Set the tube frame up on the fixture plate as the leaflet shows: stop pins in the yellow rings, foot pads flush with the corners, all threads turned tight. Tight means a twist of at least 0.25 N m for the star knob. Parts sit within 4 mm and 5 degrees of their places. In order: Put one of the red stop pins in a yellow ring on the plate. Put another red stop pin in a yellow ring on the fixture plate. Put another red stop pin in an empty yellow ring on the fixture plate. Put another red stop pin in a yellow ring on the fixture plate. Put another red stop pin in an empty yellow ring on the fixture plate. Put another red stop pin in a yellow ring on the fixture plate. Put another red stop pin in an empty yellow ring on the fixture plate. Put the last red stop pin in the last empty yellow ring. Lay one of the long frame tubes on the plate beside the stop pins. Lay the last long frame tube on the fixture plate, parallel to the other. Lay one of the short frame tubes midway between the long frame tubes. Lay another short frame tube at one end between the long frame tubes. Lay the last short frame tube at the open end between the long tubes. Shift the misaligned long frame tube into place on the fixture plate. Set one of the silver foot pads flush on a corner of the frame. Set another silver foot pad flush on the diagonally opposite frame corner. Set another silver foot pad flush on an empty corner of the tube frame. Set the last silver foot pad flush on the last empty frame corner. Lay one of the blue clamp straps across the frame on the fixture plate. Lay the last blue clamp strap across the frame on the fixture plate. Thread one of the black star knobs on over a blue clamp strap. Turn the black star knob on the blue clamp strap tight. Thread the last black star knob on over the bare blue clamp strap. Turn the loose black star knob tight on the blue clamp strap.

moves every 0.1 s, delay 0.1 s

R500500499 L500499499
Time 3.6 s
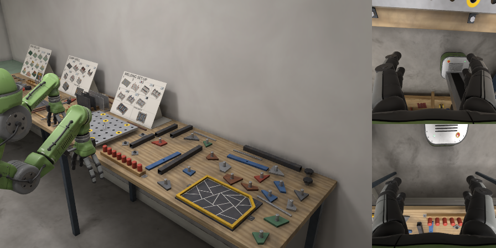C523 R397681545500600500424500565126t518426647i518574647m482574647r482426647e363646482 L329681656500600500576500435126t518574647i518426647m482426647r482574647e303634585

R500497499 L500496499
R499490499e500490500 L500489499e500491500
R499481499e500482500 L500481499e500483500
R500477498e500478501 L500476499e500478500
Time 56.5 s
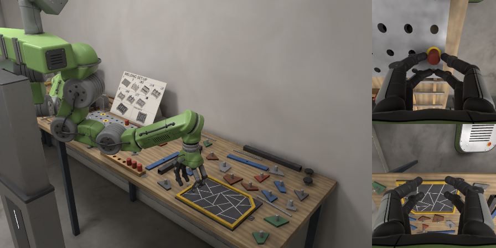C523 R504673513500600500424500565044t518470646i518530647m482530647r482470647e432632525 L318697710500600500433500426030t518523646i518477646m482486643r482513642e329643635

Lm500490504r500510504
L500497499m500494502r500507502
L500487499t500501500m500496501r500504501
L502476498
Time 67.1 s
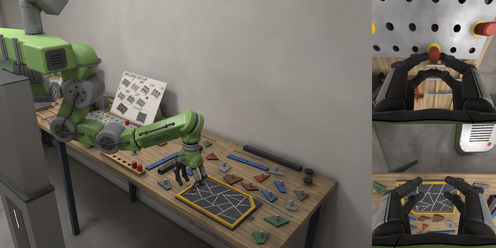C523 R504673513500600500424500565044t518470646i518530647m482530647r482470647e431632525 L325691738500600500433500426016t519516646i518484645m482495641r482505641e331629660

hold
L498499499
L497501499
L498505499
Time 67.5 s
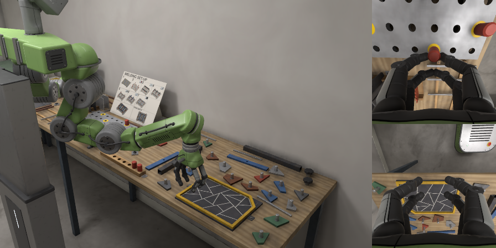C523 R504673513500600500424500565044t518470646i518530647m482530647r482470647e431632525 L324692738500600500433500426016t519516646i518484645m482495641r482505641e330628660

L500508499t499476488i501535480
L500510499i501535480
L500510498i501535480
L500505498i501535480
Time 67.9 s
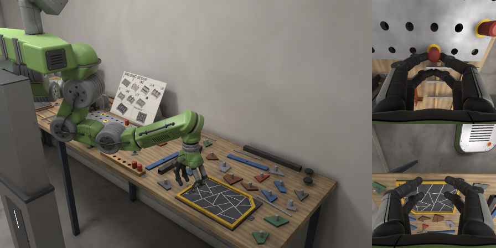C523 R504673513500600500424500565044t518470646i518530647m482530647r482470647e431632525 L324696738500600500433500426016t518516646i518484645m482495641r482505641e330629661

Li501535480
Li501535480
Li501535480
L500500498t500481492i501528487m500518491r500483491
Lt500493498i500510497m500506498r500494498
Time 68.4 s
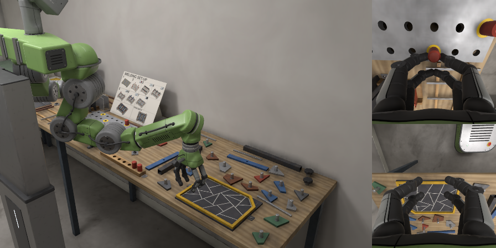C523 R504673513500600500424500565044t518470646i518530647m482530647r482470647e431632525 L324696738500600500433500426016t518516646i518483645m482495642r482505641e330630661

Lt500501500i500499500m500499500r500501500
Lt500501500
Lt500502499i500499499m500499499r500501499
Lt500502500i500499500m500498500r500502500
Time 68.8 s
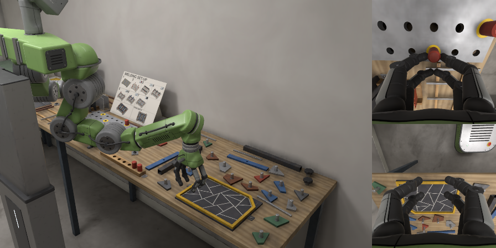C523 R504673513500600500424500565044t518470646i518530647m482530647r482470647e431632525 L324697738500600500433500426021t518518646i518481646m482493642r482507642e330630661

Lt500506500i500495500m500492501r500508501
Lt501506501i500493501m500487503r500513503
Li500493501m500487504r500513504
Li500498501m500490503r500510503
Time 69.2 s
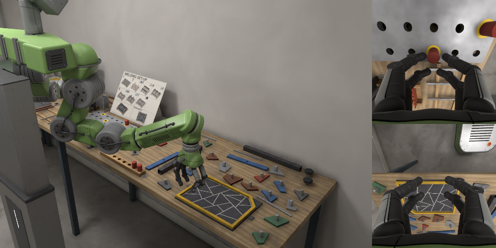C523 R504673513500600500424500565044t518470646i518530647m482530647r482470647e431632525 L324697738500600500433500426034t518524646i518475646m482482645r482518645e330630661

L500497499m500494502r500506502
L500486499r500504501
L503474497
Re500499500 L515473484m500499500e508511487
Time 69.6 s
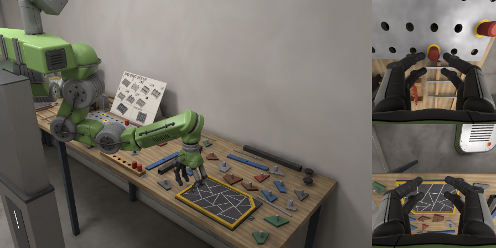C523 R504673513500600500424500565044t518470646i518530647m482530647r482470647e431632525 L325691737500600500433500426034t519525647i518475647m482476647r482524646e331629660

L529479470m500499500e514521476
Re502504500 L537488462
L541493460
L542499459
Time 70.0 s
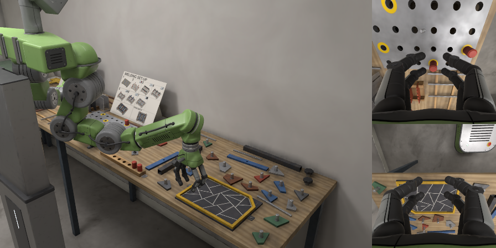C523 R504673513500600500424500565044t518470646i518530647m482530647r482470647e432633525 L339685724500600501433501426034t519525647i518475647m482475647r482525647e337637647

L541500460
L540501460
L541501460
L541500460
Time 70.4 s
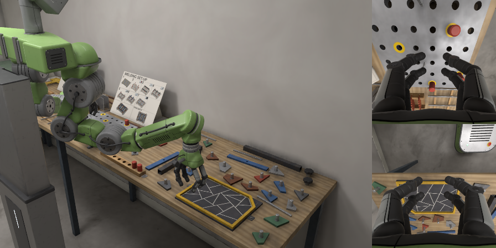C523 R504673513500600500424500565044t518470646i518530647m482530647r482470647e432633525 L357685707500600501433501426034t519525647i518475647m482475647r482525647e343641633

L541500460
L541501459e509505475
L541501459
L540501459
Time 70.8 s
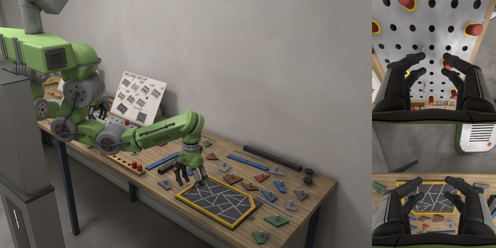C523 R505673513500600500424500565044t518470646i518530647m482530647r482470647e432633525 L375685690500600501433501426034t519525647i518475647m482475647r482525647e347643621

L538500459
L536500457
L536501456
L534501454
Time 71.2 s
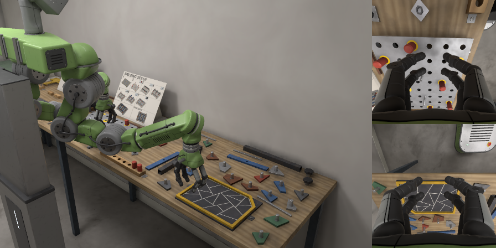C523 R505673513500600500424500565044t518470646i518530647m482530647r482470647e432633525 L391685672500600501433500426034t519525647i518475647m482475647r482525647e348642611

L532500453e500499483
L530500452e500501484
L529501451
L528501450
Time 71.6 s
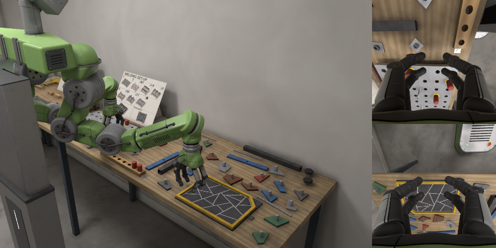C523 R505673513500600500424500565044t518470646i518530647m482530647r482470647e432633525 L405685652500600501433501426034t519525647i518475647m482475647r482525647e348642603

L527501450
L526501450
L526501450
L527500450
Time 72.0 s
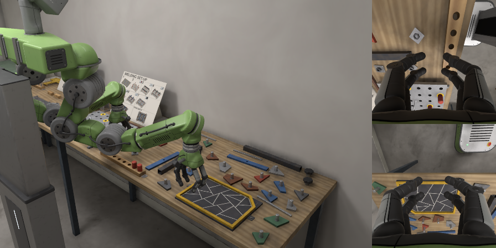C523 R505673513500600500424500565044t518470646i518530647m482530647r482470647e432633525 L417685631500600501433500426034t519525647i518475647m482475647r482525647e349640599

L527500450e512498495
L526503451e514500494
L525507452e515500494
Re500499500 L522511458e515503494
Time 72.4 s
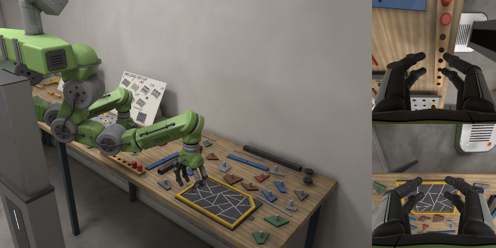C523 R505673513500600500424500565044t518470646i518530647m482530647r482470647e432633525 L429686610500600501433500426034t519525647i518475647m482475647r482525647e354639596

L517517465
L511522478
L505524489
L501522496
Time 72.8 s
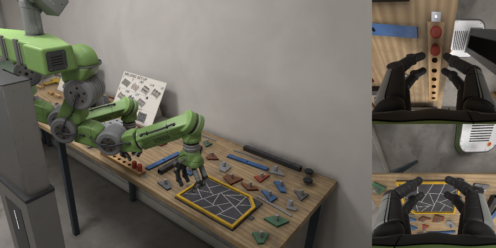C523 R505674513500600500424500565044t518470646i518530647m482530647r482470647e432633525 L434695600499600501433500426034t519525647i518475647m482475647r482525647e358642595

L499516499
L498510500
L498505500
hold
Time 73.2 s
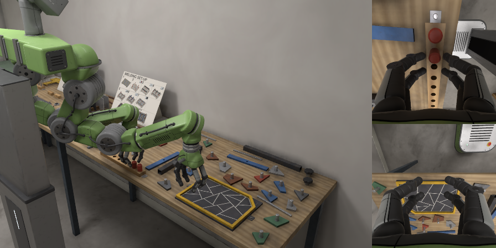C523 R505673513500600500424500565044t518470646i518530647m482530647r482470647e432633525 L434700599500600500433500426034t519525647i518475647m482475647r482525647e358644595

hold
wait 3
L498500501
hold
L498500501
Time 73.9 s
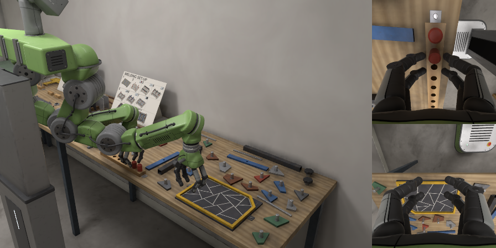C523 R505673513500600500424500565044t518470646i518530647m482530647r482470647e432633525 L434701600500600500433500426034t519525647i518475647m482475647r482525647e358644595

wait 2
Lt500498500i500502500m500502500r500498500
Lt500492500i500508500m500508500r500492500
Lt500493500i500506500m500506500r500494500
Lt500493498i500511497m500510497r500490497
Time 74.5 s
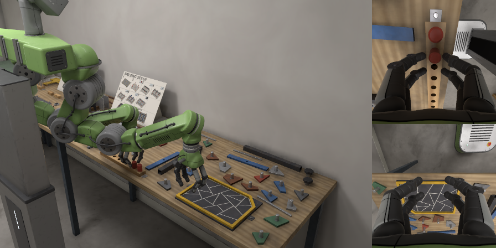C523 R505673513500600500424500565044t518470646i518530647m482530647r482470647e432633525 L434701600500600500433500426026t519520647i518479647m482479647r482521647e357644595

Lt500486494i500522491m500521491r500479491
Lt500477488i500533482m500532483r500468483
L499498500t500475487i500534481m500528484r500472484
L499490500t500474487i500536480m500523487r500477487
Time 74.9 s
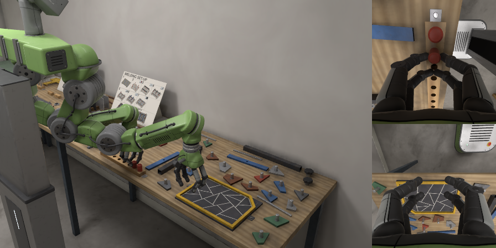C523 R505673513500600500424500565044t518470646i518530647m482530647r482470647e432633525 L434701600500600500433500426018t519517645i518483645m482495641r482505641e357644595

L498479500
L496466505t500477489i500533482m500520489r500480489
L493457513t500481492i500528487m500515493r500486493
L486460526t500478490i500531484m500518490r500482490
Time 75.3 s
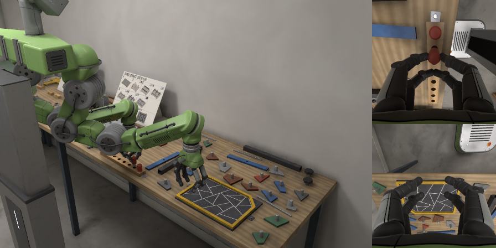C523 R505673513500600500424500565044t518470646i518530647m482530647r482470647e432633525 L433690601500600500433500426018t519517645i518483645m482495641r482505641e357639595

L480470538t500476489i500534482m500521488r500479488
L476482546t500475488i500536480m500523486r500477486
L475490550
L474496551
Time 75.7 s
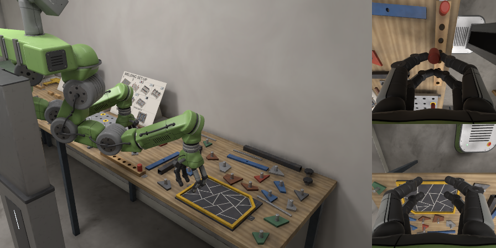C523 R505673513500600500424500565044t518470646i518530647m482530647r482470647e432633525 L425679618501600500433500426017t519516646i518483645m482495642r482505641e352635598

L474498550
L474499550
L474499550
L474499551
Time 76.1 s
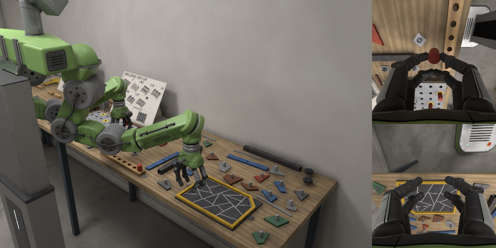C523 R505673513500600500424500565044t518470646i518530647m482530647r482470647e432633525 L415679640500600499433500426017t519516646i518483645m482495642r482505641e350635602

L474500551
L474500551
L474499551
L474499551
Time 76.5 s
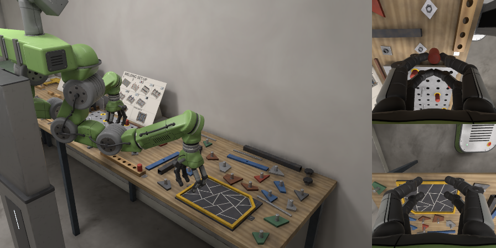C523 R505673513500600500424500565044t518470646i518530647m482530647r482470647e432633525 L404679661500600499433500426017t519516646i518483645m482495642r482505641e351636610

L475499551
L475499551
L474499551
L474499550
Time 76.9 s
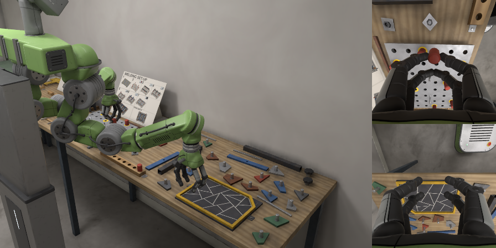C523 R505673513500600500424500565044t518470646i518530647m482530647r482470647e432633525 L393679683500600499433499426017t519516646i518483645m482495642r482505641e353635622

L474499550
L475499551
L475498551
L475499550
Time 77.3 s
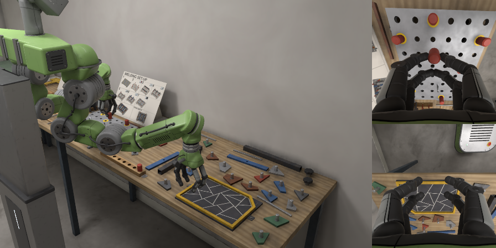C523 R505673513500600500424500565044t518470646i518530647m482530647r482470647e432633525 L382679705500600499433499426017t519516646i518483645m482495642r482505641e353632638

L476501548
L478505544
L481508538
L487514527
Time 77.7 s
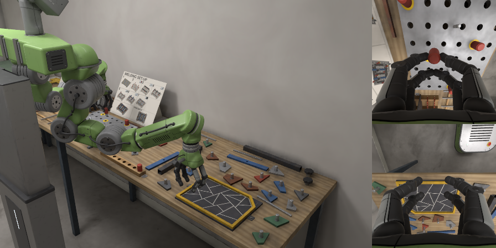C523 R504673513500600500424500565044t518470646i518530647m482530647r482470647e432633525 L372681725500600499433499426017t519516646i518483645m482495642r482505641e352627653

L492519515
L496519506
L499515501
L501509500
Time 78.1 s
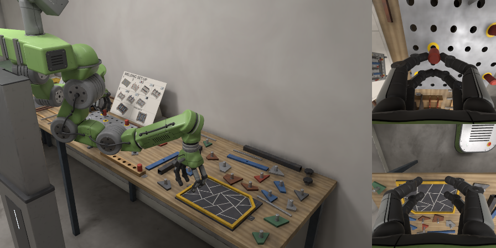C523 R504673513500600500424500565044t518470646i518530647m482530647r482470647e432633525 L369689731500600499433500426017t519516646i518483645m482495642r482505641e351628656

L501505499
hold
hold
hold
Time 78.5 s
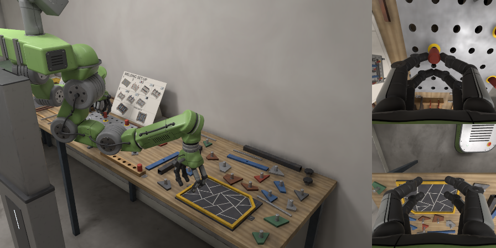C523 R504673513500600500424500565044t518470646i518530647m482530647r482470647e432633525 L370691731500600500433500426017t519516646i518483645m482495642r482505641e351629656

hold
hold
hold
L500498498
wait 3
L499499499
L499501499
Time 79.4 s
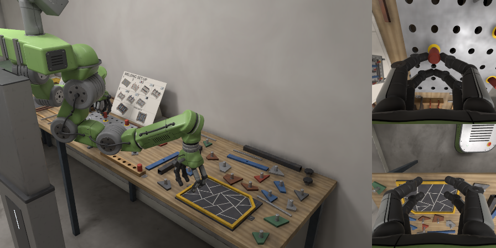C523 R504673513500600500424500565044t518470646i518530647m482530647r482470647e432633525 L370691731500600500433500426017t519516646i518483645m482495642r482505641e351629656

L499506499
L499511499
L499512498
L500510498
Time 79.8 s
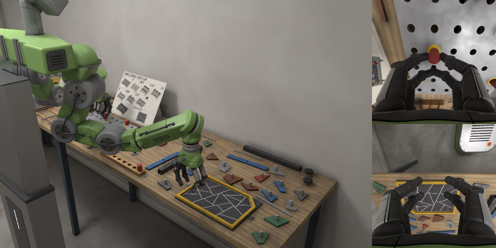C523 R504673513500600500424500565044t518470646i518530647m482530647r482470647e432633525 L370695731500600500433500426017t519516645i518483645m482495642r482505641e351631656

L500506498
hold
hold
Lt500481491i500528486m500518490r500483490
